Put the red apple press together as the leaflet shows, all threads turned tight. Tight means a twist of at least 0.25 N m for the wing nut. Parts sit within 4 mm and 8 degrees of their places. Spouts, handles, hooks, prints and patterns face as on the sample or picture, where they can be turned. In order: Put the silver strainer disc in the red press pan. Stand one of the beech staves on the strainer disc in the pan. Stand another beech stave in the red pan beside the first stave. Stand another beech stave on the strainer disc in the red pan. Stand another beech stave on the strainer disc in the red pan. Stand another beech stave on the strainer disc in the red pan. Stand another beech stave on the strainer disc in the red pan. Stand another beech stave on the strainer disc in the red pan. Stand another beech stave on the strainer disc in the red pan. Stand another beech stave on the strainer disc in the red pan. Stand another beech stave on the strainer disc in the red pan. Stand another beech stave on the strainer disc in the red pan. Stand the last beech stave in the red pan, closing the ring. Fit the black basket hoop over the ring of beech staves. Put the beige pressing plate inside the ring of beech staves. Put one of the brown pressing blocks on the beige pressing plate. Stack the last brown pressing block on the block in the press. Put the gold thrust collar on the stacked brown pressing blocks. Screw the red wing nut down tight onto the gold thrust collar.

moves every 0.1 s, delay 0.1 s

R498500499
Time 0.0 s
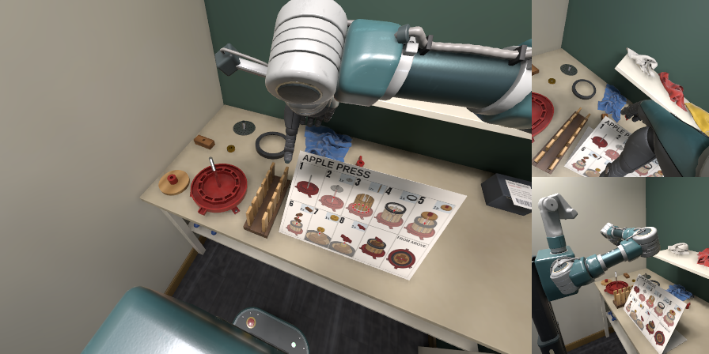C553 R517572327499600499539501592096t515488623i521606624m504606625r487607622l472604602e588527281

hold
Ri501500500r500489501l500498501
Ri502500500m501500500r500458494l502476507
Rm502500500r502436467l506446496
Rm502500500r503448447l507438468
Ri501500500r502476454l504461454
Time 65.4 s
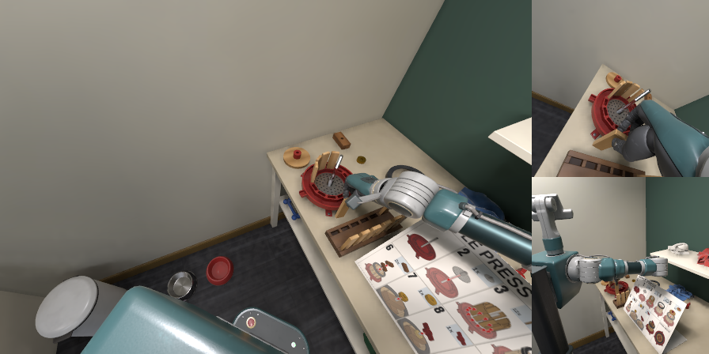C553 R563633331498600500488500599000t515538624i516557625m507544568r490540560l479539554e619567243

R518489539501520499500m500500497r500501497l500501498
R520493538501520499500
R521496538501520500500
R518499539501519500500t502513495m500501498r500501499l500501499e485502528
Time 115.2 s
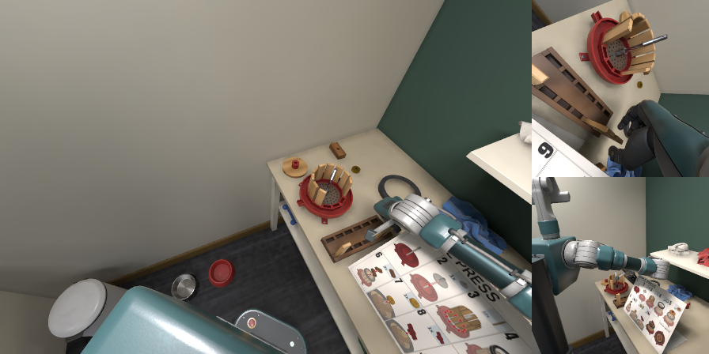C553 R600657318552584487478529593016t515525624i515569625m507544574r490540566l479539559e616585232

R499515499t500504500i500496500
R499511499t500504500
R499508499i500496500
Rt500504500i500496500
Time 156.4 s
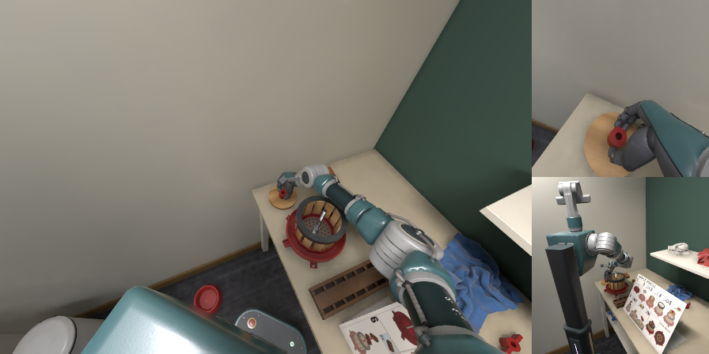C553 R518681364478596482470510595031t515523624i524568625m506569626r490540566l479539560e568603279

Rt500504500i500495500m501500500
R499499499t500504499i499498499m500497499
Rt501515496i499493498m500493497r500500498l500500498
Rt502524492i498489496m499487495r500500497
Rt502519494i499491497m500490496l501500497
R499497499t502519495i499490497m500489496r500500497
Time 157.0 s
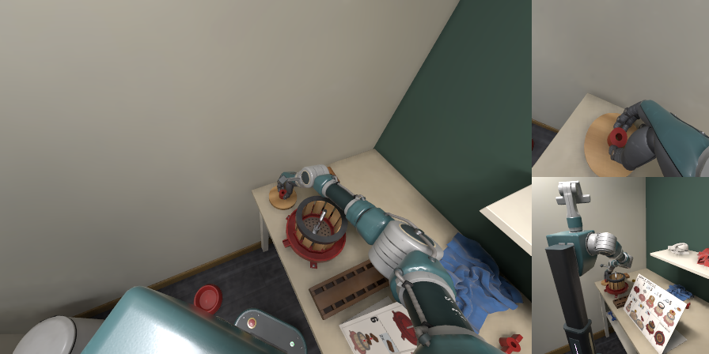C553 R518681364478596482470510595025t515526624i524565625m506567625r490540564l479539558e568603279

R500488498500499500500r500500497l501501498
R501476496500497500500l500500498
R504462493500494499500t502520494m499489496r500500497l500500498e524483500
R506451489501491499500t502523493i498489497m499487495l500500498e530478499
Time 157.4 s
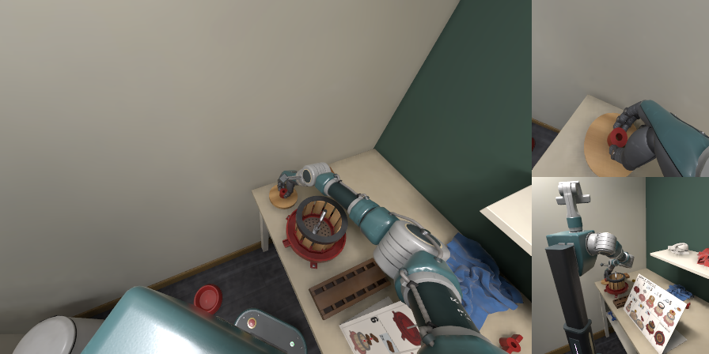C553 R519675363479596482467510594025t515526624i525565625m506567625r490540561l479540555e574600278

R507445487501489499500t503526492i497488497m499486495r500501497l500501498e531476498
R507444486500488499500t503527491i497487496l500501498e527477497
R506443486500488499500l500501498e524476498
R507443486501488500500m500485494r499501498l500501498e523475497
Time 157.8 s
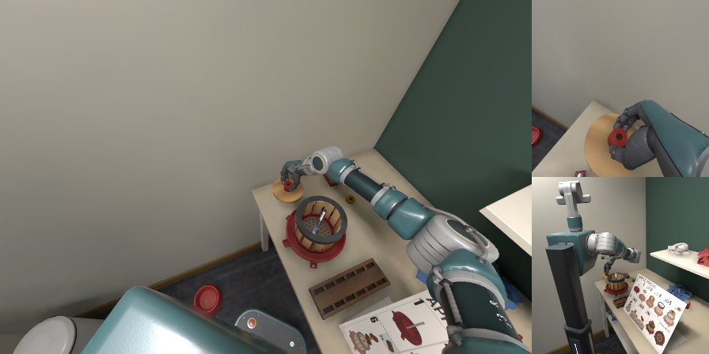C553 R522657358483597481455510589024t515526624i524565625m505567625r491541558l479541553e584592277

R509445483501488500500
R511448480500488499500
R514456475500487499500r500502499
R518467469501487500500
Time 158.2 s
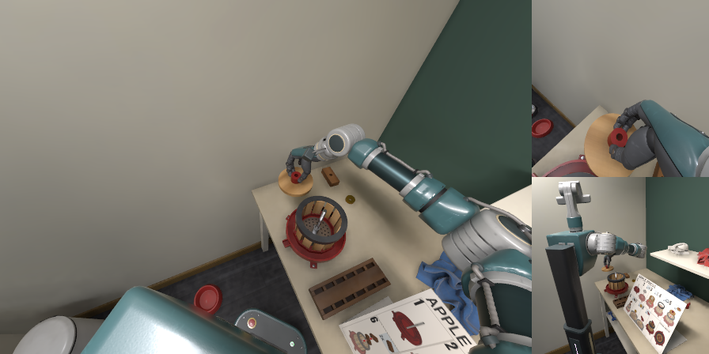C553 R527633350488597479440509579024t515526624i523565625m505567625r490542556l478542551e596581273

R523482463501488500500
R525494459500489500500
R526502456500490499500e526499465
R526505457500490499500e524498464
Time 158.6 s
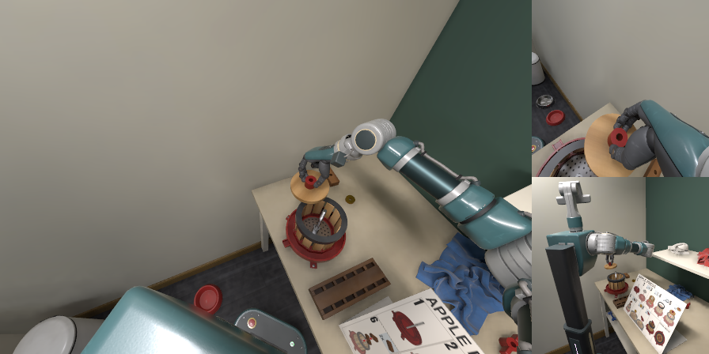C553 R537626335492597479427508568024t515526624i523565625m505567625r490543556l478542551e607580260

R521504465500492500500e519498469
R514503475500494500500
R506502488
R501500496
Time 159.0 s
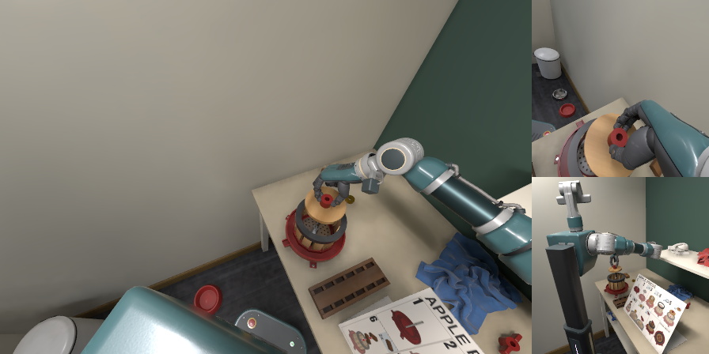C553 R545628323494598480421508560024t515526624i523565625m505567625r490543556l478542551e612579251

hold
hold
R499501499499500501500
R499503499499500503500
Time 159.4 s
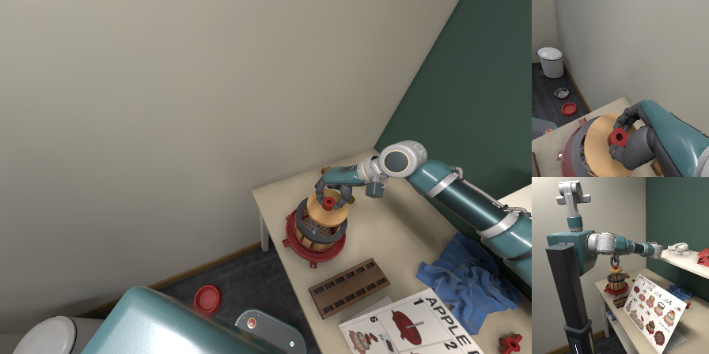C553 R546628322494598479421508560024t515526624i523565625m505567625r490543556l478542551e612579251

R498505499499500503500
R498505499499500502500
R498506499
R498507500
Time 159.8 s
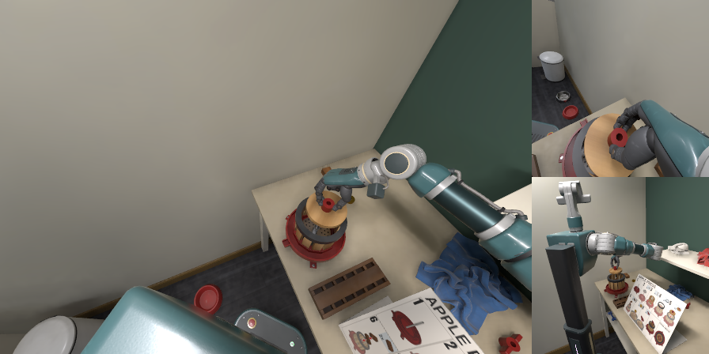C553 R545631322491597477420506560024t515526624i523565625m505567625r490543556l478542551e612581250

R498510500
R499514500
R499521499
R499527499
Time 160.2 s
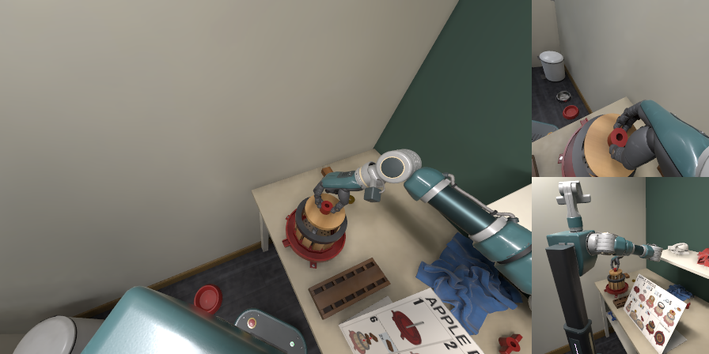C553 R545635322491597478420506560024t515526624i523565625m505567625r490543556l478542551e611583250

R498531499
R498531499t502526491
R498531499e494512500
R499529500e494510501
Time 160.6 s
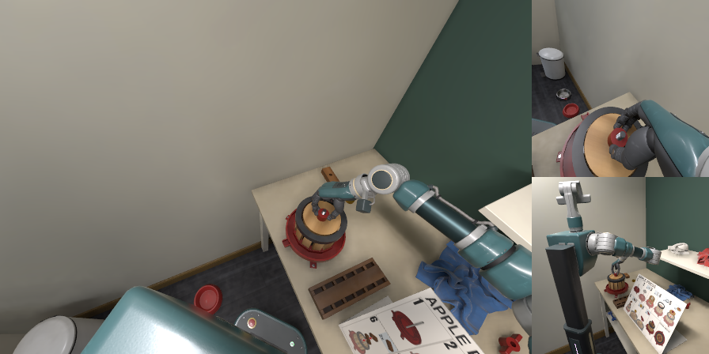C553 R545649322490597477420506560024t515526624i523564625m505567625r490543556l478542551e608590249

R499527500e494510501
R499523499e494510501
R499518499e495509500
R499513499e497505501
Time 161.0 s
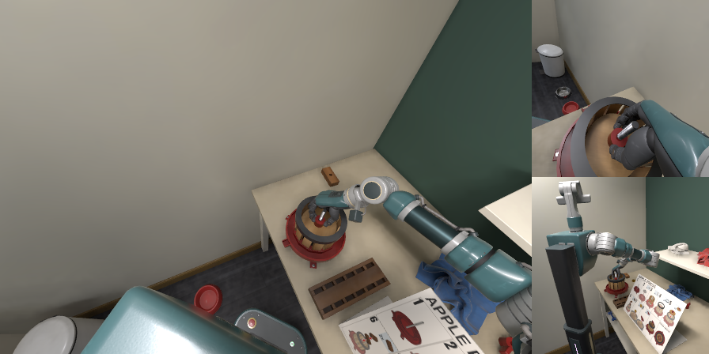C553 R545660322491597477420506560024t515526624i523564625m505567625r490543556l478542551e606594250

R498507499e498503501
hold
hold
hold
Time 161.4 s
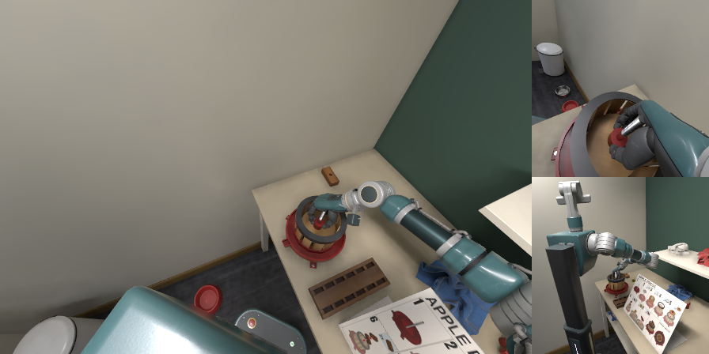C553 R545663322491597478420506560024t515526624i523564625m505567625r490543556l478542551e606594250

Rt501513496i499493498m500492497
R499499499t500501500i500499500m500499500
R499497500t500499500i500501500m500501500
R499494500t500499500i500502500m500502500
R499489499t500499500i500502500m500502500
R499482499t500498500i500503500m500503500
R499474500t500493500i500509500m500508500r500498504l500498502
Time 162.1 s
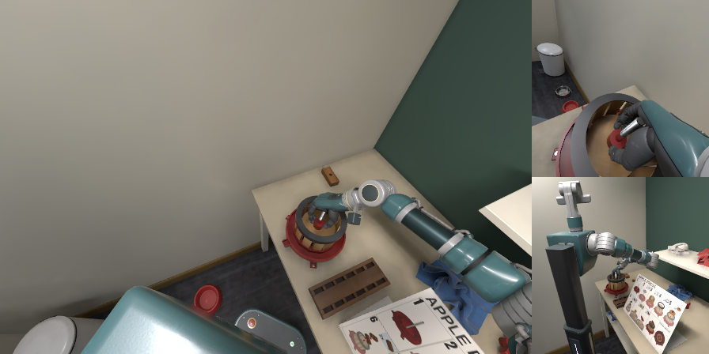C553 R545660322491597478420506560029t515524624i524566625m505569626r490543556l478542551e606593250

R499467500t500488500i500514500m501512500l501497503
R499465500t500487500i500515500m501513500r500498507l500498505
R498466499
R499472499r500500503l500500502
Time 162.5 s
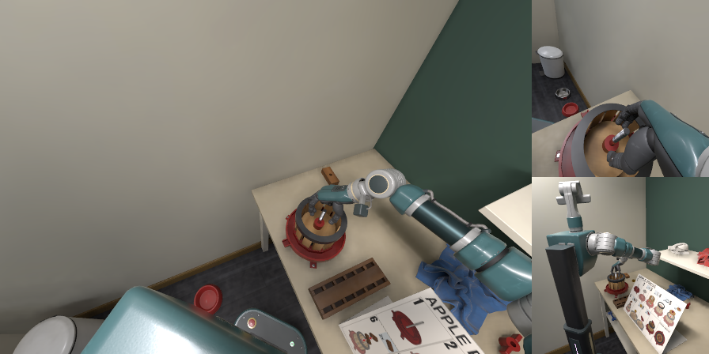C553 R545647322491597478420506560055t514512624i524582625m506582626r490541561l478539555e610587250

R499479499r500500502l501500502
R498489499r500500502
R498496500
Rr500500502l500500502
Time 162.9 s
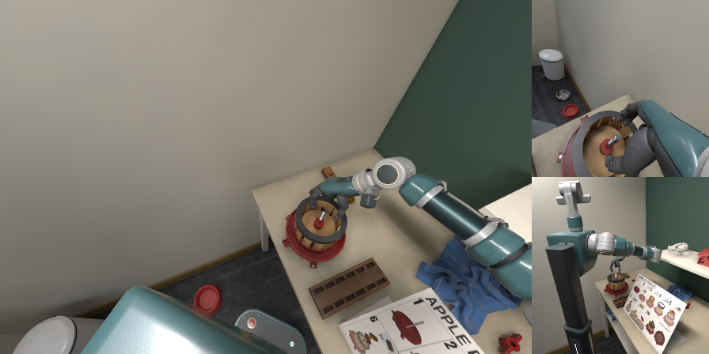C553 R545640322491597478420506560060t515509624i524584625m506584626r490541564l479539557e611585250

hold
hold
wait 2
Re496512497
Re491522495
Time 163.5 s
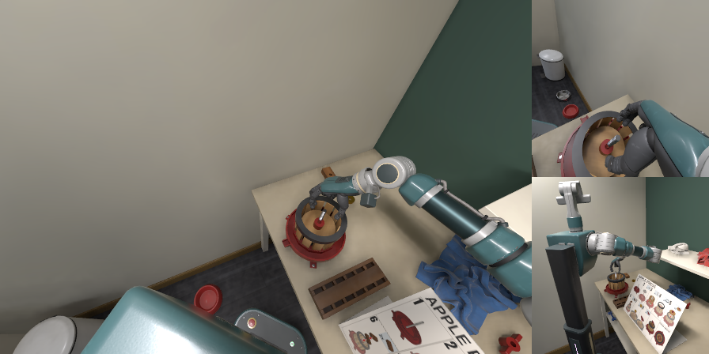C553 R545639322491597478420506560060t514509624i524584625m506584626r490541566l479539559e610587249

Re488527494
Re487526495
Re486527496
R498500499e485526496
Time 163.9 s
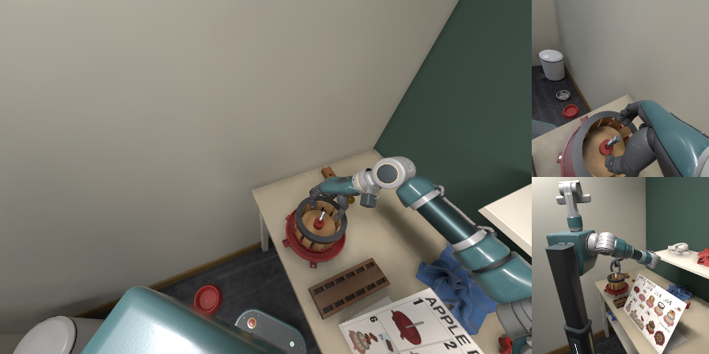C553 R545640322490597478420506560060t514509624i524584625m506584626r490541566l479539559e605598247

Re488518497
hold
hold
hold
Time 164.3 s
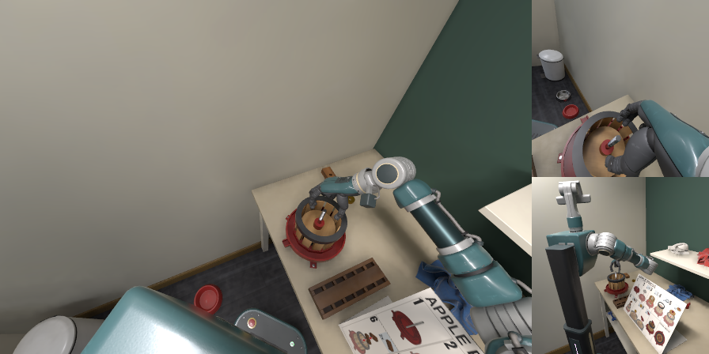C553 R545640322491597478420506560060t514509624i524584625m506584626r490541566l479539559e602603246

R498499488499497501500
R498499476499494502500
R503502463499492503500
R510506456499492505500
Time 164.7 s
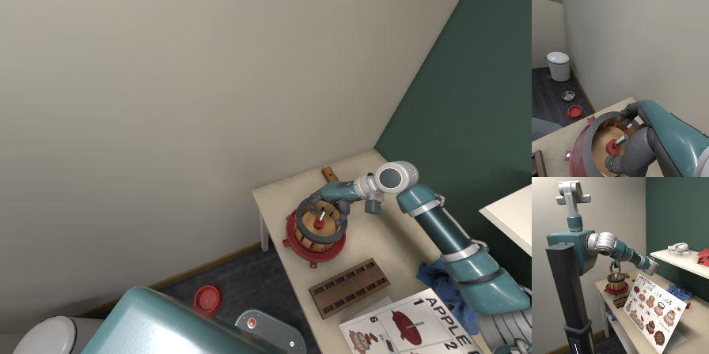C553 R546640314490597476416505554060t514509624i524584625m506584626r490541566l479539559e605602240

R517511453498492506500
R521516455498493507500
R523522461496493507500
R525527467495494507500
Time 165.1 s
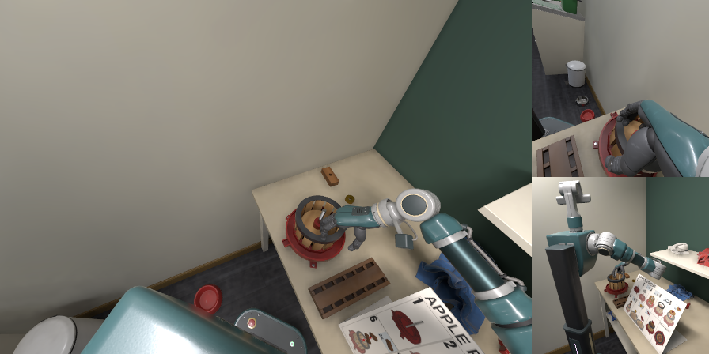C553 R552645298484595473412498547060t515509624i524584625m506584626r490541566l479539559e609601228

R527533476494494507500
R531536484493495507500
R536533489495497506500
R542527491498500504500
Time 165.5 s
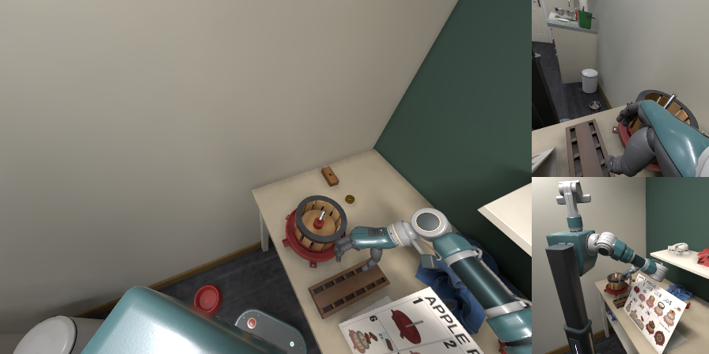C553 R565658289477590464409493540060t515509624i524584625m506584626r490541566l479539559e609602220

R546521489503502503500
R546517485507504502500
R544516479511507500500
R541516474514508499500
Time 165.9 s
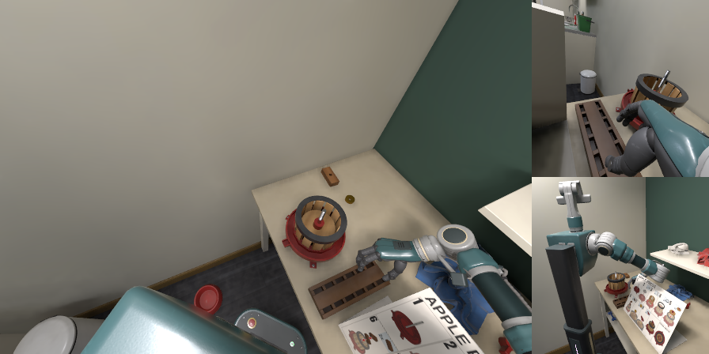C553 R583667284471591470411486543060t515509624i524584625m506584626r490541566l479539559e609602216

R540514471515509498500
R540511470516509497500e505484464
R543507471515508496500e505482469
R543504472513506495500
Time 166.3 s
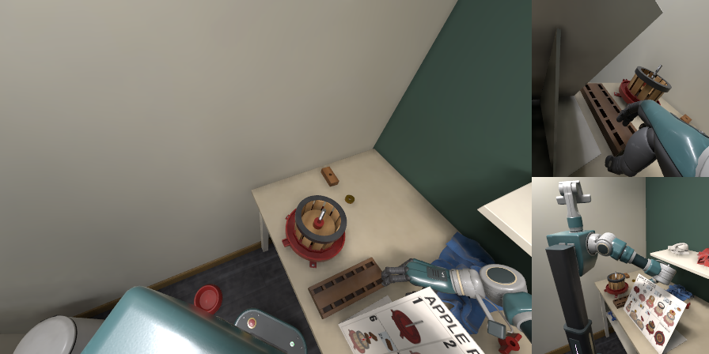C553 R603673272472596497417478551060t515509624i524584625m506584626r490541566l479539559e611594199

R544505475510504494500
R542508479507503492500
R534510485503502493500
R524509491501500494500
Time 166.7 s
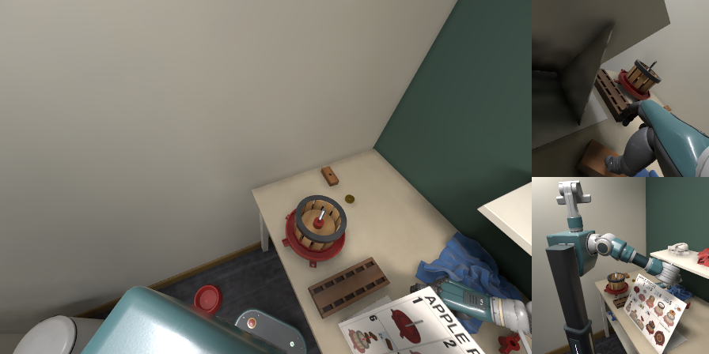C553 R621676264482598508418480553060t515509624i524584625m506584626r490541566l479539559e611592194

R512506496
R504502499500500498500
hold
hold
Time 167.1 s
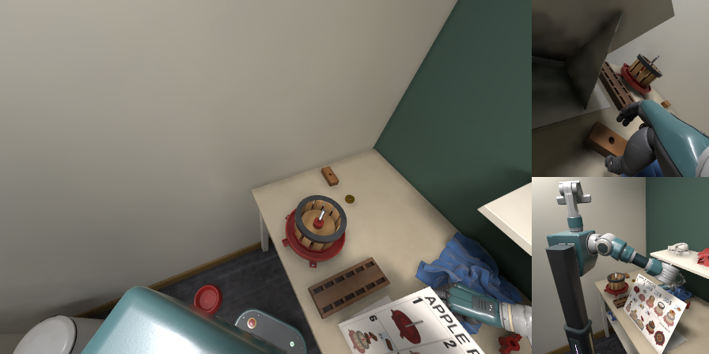C553 R624678263485598509417482553060t515509624i524584625m506585626r490541566l479539559e611593195

hold
hold
hold
R498498500
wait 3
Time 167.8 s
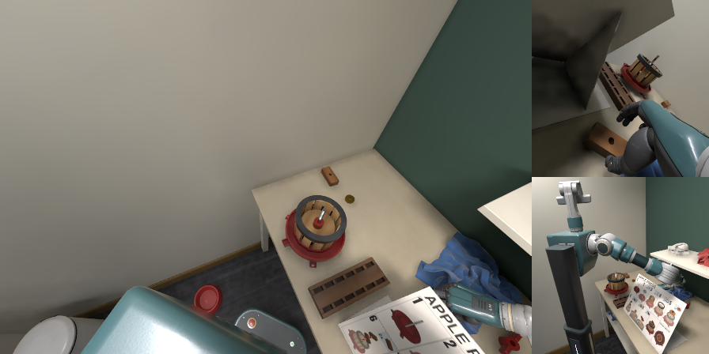C553 R624678263485598508417483553060t515509624i524584625m506585626r490541566l479539559e611592195

R498506499t500506500i500495500m500495500
R498512499500501500500
R498515500i500495500m500495499
R499514500t500504500i500495500m500494499
R499511500t500504500i500495500m500495500
